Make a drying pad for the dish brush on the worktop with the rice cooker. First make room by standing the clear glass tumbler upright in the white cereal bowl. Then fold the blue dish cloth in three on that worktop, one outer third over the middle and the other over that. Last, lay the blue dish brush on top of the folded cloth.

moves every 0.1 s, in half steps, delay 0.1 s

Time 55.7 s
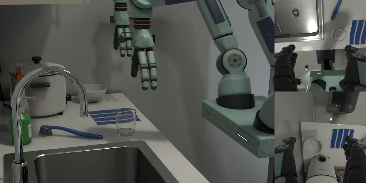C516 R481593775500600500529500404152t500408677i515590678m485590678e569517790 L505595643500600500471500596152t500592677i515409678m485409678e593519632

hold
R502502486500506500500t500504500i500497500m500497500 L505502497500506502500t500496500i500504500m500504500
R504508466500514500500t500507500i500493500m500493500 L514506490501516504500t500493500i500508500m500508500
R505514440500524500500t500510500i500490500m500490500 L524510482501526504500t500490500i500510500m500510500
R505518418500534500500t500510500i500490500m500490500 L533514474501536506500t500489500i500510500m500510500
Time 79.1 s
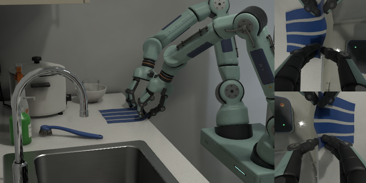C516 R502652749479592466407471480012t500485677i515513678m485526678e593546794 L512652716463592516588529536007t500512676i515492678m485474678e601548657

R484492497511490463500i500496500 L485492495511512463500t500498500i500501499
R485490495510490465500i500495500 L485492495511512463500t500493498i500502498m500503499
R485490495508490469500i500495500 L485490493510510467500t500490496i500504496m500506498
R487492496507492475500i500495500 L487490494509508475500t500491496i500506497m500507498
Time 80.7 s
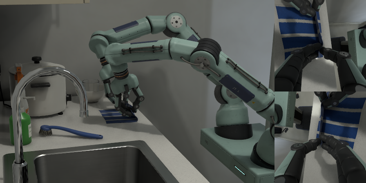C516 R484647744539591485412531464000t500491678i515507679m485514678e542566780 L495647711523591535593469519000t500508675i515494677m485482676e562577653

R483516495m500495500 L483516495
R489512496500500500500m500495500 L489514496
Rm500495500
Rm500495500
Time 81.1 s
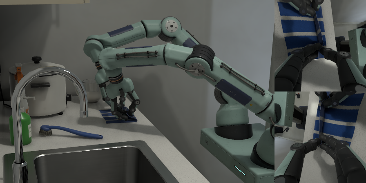C516 R481650743540590485413533463000t500491678i515506679m485509678e537570777 L492650710525590535593467518000t500508675i515494677m485482676e558583655

Rm500494500 L500498500
Rt500506498i500495498m500497499
Rt500510496i500492497m500495497
R500500500t500513495i500490496m500493496
R498500500t500507496i500495497m500497497 L498500500t500497498i500503498m500499500
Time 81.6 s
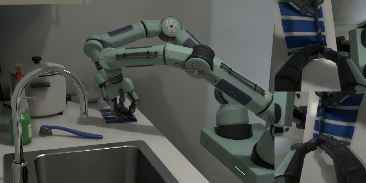C516 R481650743540590485413533463000t500491678i515506679m485507679e537570777 L492650710525590535593467518000t500508675i515494677m485482676e557583655

R494500499t500494498i500507498m500508499 L496500499t500507501i500492500m500496502
R492500497t500484499i500517499m500516500 L492500499t500516501i500483500m500494502
R491500496t500482500i500519500m500518501 L491500496t500518502i500482501
R489498496m500513501 L489498496
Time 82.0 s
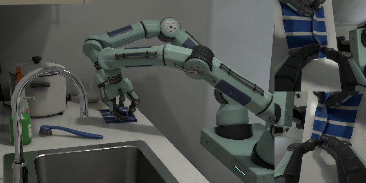C516 R480650742540590485413533463010t500483676i515515678m485516678e536571777 L490650709525590535593467518014t500518676i515484677m485478677e557584655

R487496496i500507500m500506500 L487498496t500505500m500497501
R489492496i500502500 L487492496t500501500i500498500
R490486498m500502500 L491484496m500498501
R494480499504512501500m500501500 L501466486503496507500e518476471
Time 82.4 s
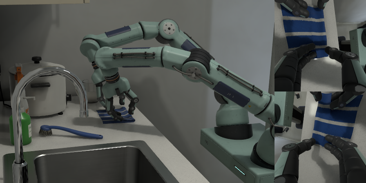C516 R477649742540590485413533463029t500474676i515525678m485525678e534573775 L488649708525590535593467519028t500526676i515475678m485476678e555586657

R498478500508528503500m500499500 L509450471507492518500
R504476499511538506500m500499500 L522444457510490524500
R505474497511542506500 L532454457510492522500
R502476498511544504500 L536466458508492522500
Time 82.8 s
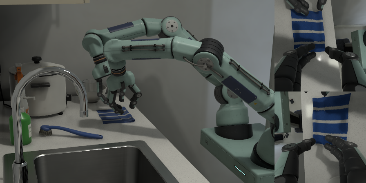C516 R477644741534592483407532484029t500474676i515525678m485525678e537570776 L490639702512591540595478522029t500526676i515475678m485475678e563576646

R501480494513548504500 L541472455508490522500
R506482489515552507500e540464491 L550474450508490522500
R507484485517554509500 L554476447510490522500
R506492479517556507500 L555478445510490524500
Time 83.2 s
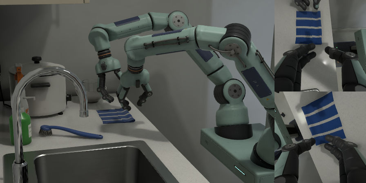C516 R477640740524595482406528521029t500473676i515525678m485524678e544563775 L499633693494589546596492528029t500526676i515475678m485475678e583561631

R507498473517558507500 L555478445510490524500
R508502469517560507500 L552480450508492522500
R510502467517560509500 L544484457507494518500
R508504467517558509500 L537486464505494515500
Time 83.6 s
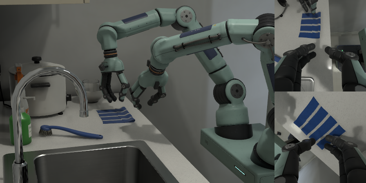C516 R478640734512598487423518561029t500473676i515525678m485524678e552557773 L510629682476583550594507535029t500526676i515475678m485475678e607551621

R508506465517558507500 L524492478504496509500
R508504465517560507500 L510496490
R505504470515554507500 L500500498500500500500
R504504476511542506500
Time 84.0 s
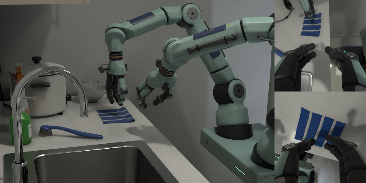C516 R480641727503600496455505589029t500473676i515525678m485524678e556554768 L514627678470580552592511537029t500526676i515475678m485475678e618549619

R505502485508526503500
R501502492504512503500
hold
hold
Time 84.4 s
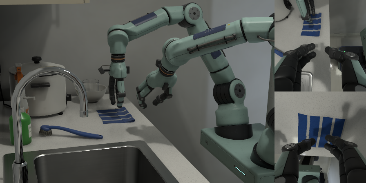C516 R480642724500600500471500596029t500473676i515525678m485524678e558553764 L514627678469580551592511537029t500526676i515475678m485475678e618549619

hold
R494514497t500498500i500502500m500502500
R489530494t500495500i500505500m500506500
R487538494500500498500t500492500i500509500m500509500
R489534494t500490500i500511500m500511500
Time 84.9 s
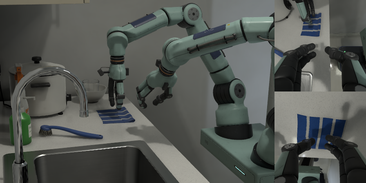C516 R479644724500600500471500596032t500472677i515526678m485526678e556554763 L514627678469580551592511537029t500526676i515475678m485475678e618549619

R492526497t500489500i500512500m500512500 L500500500
R496520497t500488500i500512500m500512500
R498516498t500490500i500510500m500510500
R500514500500498502500i500506500
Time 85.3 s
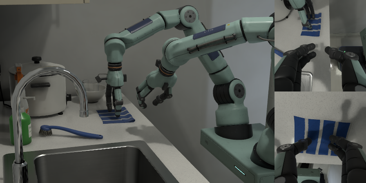C516 R478651723501600500471500596058t500459677i515539678m485539678e553556761 L514627678470580551592511537029t500526676i515475678m485475678e618549619

R502510500500484502500
R504504501500468500500
R506504503500450500500
R508504503498436500500
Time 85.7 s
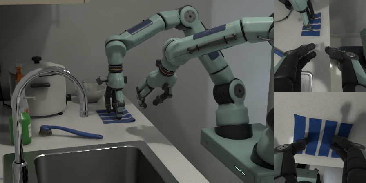C516 R478652723500600500460499592069t500453677i515545678m485544678e553556762 L514627678469580551592511537029t500526676i515475678m485475678e618549619

R508504503498426500500m500503501
R508504503498422498500
R508504503500422498500
R509504504500422500500m500503501
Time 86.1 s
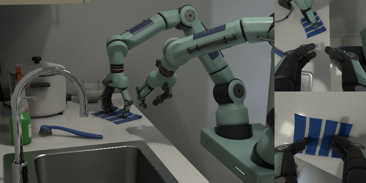C516 R479652723500600500421500561069t500453677i515545678m485544678e553556765 L514627678470580551592511537029t500526676i515475678m485475678e618549619

R510504502498422500500i500501500
R508504501498420498500
R508504503498420498500
R510504502498420498500
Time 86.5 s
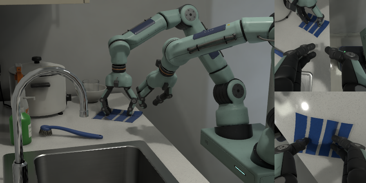C516 R481652724499600501400499509070t500453677i515546678m485546678e554555768 L514627678470580551592511537029t500526676i515475678m485475678e618549619

R510504502500422498500m500502500
R510504502500422498500
R510504502500420498500
R509504504500420498500
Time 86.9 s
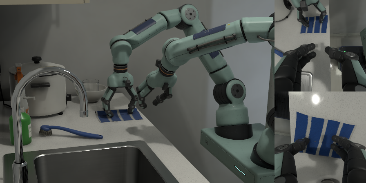C516 R483652724499600500411499454071t500453677i515546678m485547678e554555771 L514627678470580551592511537029t500526676i515475678m485475678e618549619

R509504504500422498500i500499500
R510504502500422498500
R510504502500420498500m500500501
R509504504501420496500
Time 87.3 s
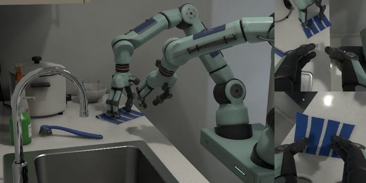C516 R485652725499600500450499413071t500453677i515546678m485547678e555555774 L514627678470580551592511537029t500526676i515475678m485475678e618549619

R509504504502422498500
R509504504502422498500
R509504504502426498500
R508504501500434498500
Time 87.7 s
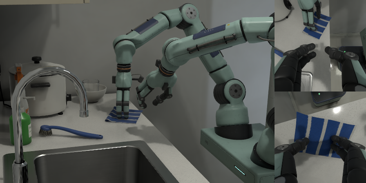C516 R487652726499600500505500400070t500453677i515545678m485546678e555555776 L514627678470580551592511537029t500526676i515475678m485475678e618549619

R508504503500448498500m500500501
R506504501502462498500
R504504501502478498500m500501500
R502502500m500501500
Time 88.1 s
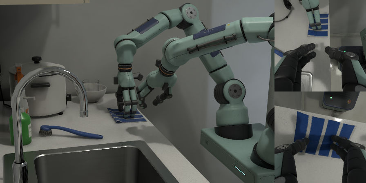C516 R488652726500600499542499409070t500453677i515545678m485545678e555556778 L514627678470580551592511537029t500526676i515475678m485475678e618549619

R502490502
R502480500502500500500
R500482500
hold
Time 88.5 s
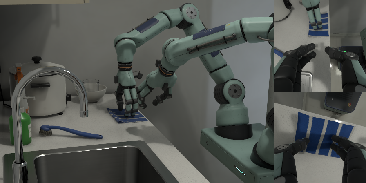C516 R488650726500600500545500411070t500453677i515545678m485546678e556555778 L514627678470580551592511537029t500526676i515475678m485475678e618549619

hold
R500500500
hold
R500496502500506498500t500503500i500497500m500496500
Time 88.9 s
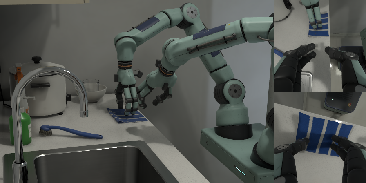C516 R488649726500600500545500411070t500453677i515545678m485546678e556555778 L514627678470580551592511537029t500526676i515475678m485475678e618549619

R497490504498518498500t500507500i500493500m500493500
R497486508495534495500t500510500i500490500m500490500
R498480512493546493500t500512500i500488500m500488500
R497478516493554493500t500512500i500488500m500488500
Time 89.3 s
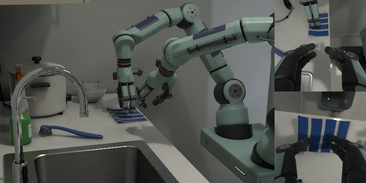C516 R488647727503600498529497404056t500460677i515538678m485539679e556555778 L514627678470580551592511537029t500526676i515475678m485475678e618549619

R499478518493560493500t500512500i500488500m500488500
R502484521494562491500t500507498i500495499m500494498
R506490523492562490500t500501500i500499500m500499500
R509498526492560490500t500501500i500498500m500498500 L498502512498500500500
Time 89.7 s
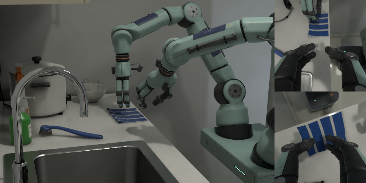C516 R488643731506599491485492401031t500473676i515527678m485527678e559554780 L514627678470580551592511537029t500526676i515475678m485475678e618549619

R513500529492560490500t500506499i500495499m500495499 L494506531492500497500
R515502527492562490500t500518494i500486496m500486496 L488512557487502494500
R515506529494562491500t500500501i500499500m500499500 L483518580483502493500
R515506529494560491500t500495502 L481524594479502492500
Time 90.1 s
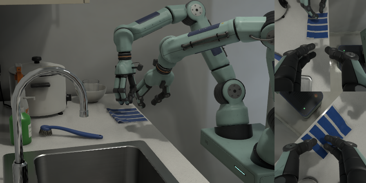C516 R491643736506598482443489419014t500482673i515519676m485519676e564552784 L512629686473584547593510536029t500526676i515475678m485475678e613549621

R515504529491560492500 L480532598475502489500
R515504527491560492500 L479540594475500489500
R515504527494556491500 L479550582477500492500
R515502521495546493500 L483548562483502495500
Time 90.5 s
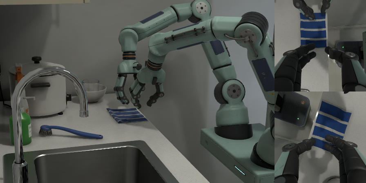C516 R494644742503597474413489452028t500474676i515524678m485524678e571550788 L508637706480593532594509533029t500526676i515475678m485475678e597551636

R510502514497534495500 L488540543487502496500
R506500509496522497500 L494526523492500497500
L496512509
hold
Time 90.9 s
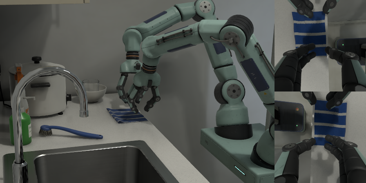C516 R495645745500596471404491473028t500474676i515524678m485524678e576549790 L505645713484596524595508531029t500526676i515475678m485475678e587555647

hold
hold
R493506495499502504500 L495506495497498506500
R486512489498504510500 L490512488496496511500
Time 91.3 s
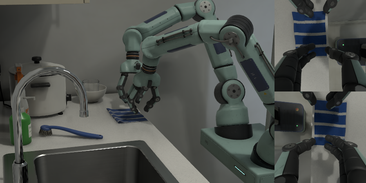C516 R495645745499596471404491473028t500474676i515524678m485524678e576549790 L505645713483596524594509532029t500526676i515475678m485475678e587555647

R482518487496504513500 L488516486496496513500
R482518487496502513500 L489516484498496514500
R488516490496502509500 L490516488498498510500
R493514495499502506500 L493516493499498506500
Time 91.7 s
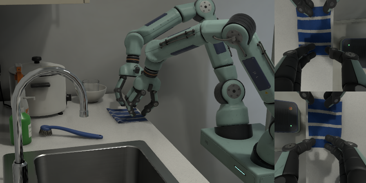C516 R491648742491594469405482476028t500474676i515524678m485524678e576549790 L503648710474594521592518534029t500526676i515475678m485475678e589554647

R496516497499502504500 L498516498
R500516500 L502514500
R508510503 L506508501
R513506504 L510506502
